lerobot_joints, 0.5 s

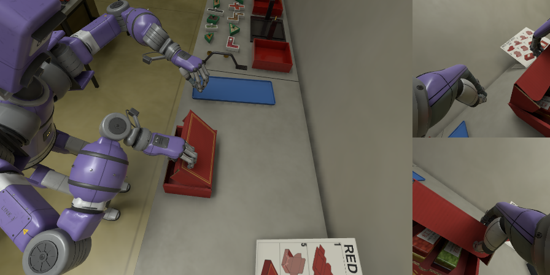R joints 115 36 -67 124 36 -96 72, 563 -61 952, 33 1 -94, 94 3 33, 39, tips 15 21 124, 21 74 125, 4 75 125, -12 73 122. L joints 140 74 -91 123 62 -41 42, 573 201 1008, 47 -19 -86, -79 34 -50, 0, tips 15 -42 124, 21 -51 126, 4 -49 125, -13 -51 122. Torso joints 281. Base. Camera 645 -351 1528, -3 55 -83, 99 14 6
{"right_j1.pos": 114.9, "right_j2.pos": 35.6, "right_j3.pos": -67.1, "right_j4.pos": 123.9, "right_j5.pos": 35.8, "right_j6.pos": -96.3, "right_j7.pos": 71.8, "right_grip.pos": 41, "right_thumb_x.pos": 14.9, "right_thumb_y.pos": 20.6, "right_thumb_z.pos": 123.7, "right_index_x.pos": 21.0, "right_index_y.pos": 74.4, "right_index_z.pos": 124.8, "right_middle_x.pos": 4.2, "right_middle_y.pos": 75.3, "right_middle_z.pos": 124.9, "right_ring_x.pos": -12.4, "right_ring_y.pos": 73.3, "right_ring_z.pos": 122.1, "left_j1.pos": 139.6, "left_j2.pos": 74.5, "left_j3.pos": -90.7, "left_j4.pos": 123.0, "left_j5.pos": 61.6, "left_j6.pos": -40.7, "left_j7.pos": 41.8, "left_grip.pos": 0, "left_thumb_x.pos": 14.7, "left_thumb_y.pos": -41.7, "left_thumb_z.pos": 124.0, "left_index_x.pos": 20.8, "left_index_y.pos": -51.0, "left_index_z.pos": 125.7, "left_middle_x.pos": 3.8, "left_middle_y.pos": -49.5, "left_middle_z.pos": 125.0, "left_ring_x.pos": -12.6, "left_ring_y.pos": -51.2, "left_ring_z.pos": 121.7, "t1.pos": 280.6, "forward.pos": 0.0, "left.pos": 0.0, "turn_left.pos": 0.0}

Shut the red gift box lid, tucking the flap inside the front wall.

{"right_j1.pos": 112.2, "right_j2.pos": 37.1, "right_j3.pos": -69.5, "right_j4.pos": 128.5, "right_j5.pos": 28.8, "right_j6.pos": -96.1, "right_j7.pos": 74.7, "right_grip.pos": 39, "right_thumb_x.pos": 14.8, "right_thumb_y.pos": 22.7, "right_thumb_z.pos": 123.3, "right_index_x.pos": 21.0, "right_index_y.pos": 72.5, "right_index_z.pos": 124.8, "right_middle_x.pos": 4.2, "right_middle_y.pos": 75.6, "right_middle_z.pos": 124.9, "right_ring_x.pos": -12.4, "right_ring_y.pos": 73.9, "right_ring_z.pos": 121.4, "left_j1.pos": 139.6, "left_j2.pos": 74.2, "left_j3.pos": -90.6, "left_j4.pos": 122.9, "left_j5.pos": 61.4, "left_j6.pos": -40.8, "left_j7.pos": 42.0, "left_grip.pos": 0, "left_thumb_x.pos": 15.8, "left_thumb_y.pos": -44.4, "left_thumb_z.pos": 123.2, "left_index_x.pos": 20.9, "left_index_y.pos": -48.1, "left_index_z.pos": 124.6, "left_middle_x.pos": 3.9, "left_middle_y.pos": -48.2, "left_middle_z.pos": 124.5, "left_ring_x.pos": -12.6, "left_ring_y.pos": -51.2, "left_ring_z.pos": 121.7, "t1.pos": 280.6, "forward.pos": 0.0, "left.pos": -0.1, "turn_left.pos": 0.0}
